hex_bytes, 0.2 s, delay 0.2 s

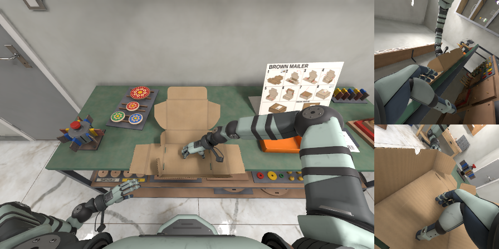R 32 657 313, -3 100 -1, -100 -3 1, 79, tips 14 -9 103, 17 83 106, 4 82 104, -10 84 102. L -237 700 165, 70 60 39, -51 80 -30, 77, tips 13 6 105, 18 -84 105, 4 -84 105, -11 -85 102. Base. Head 0 52. Camera 1470, 0 79 61, 100 0 0

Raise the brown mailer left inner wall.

8057FF7FE8008008003658008008008008008008008008008008008006AA75B8DA80080080009D800800800800800800800800800800800800800800800800800
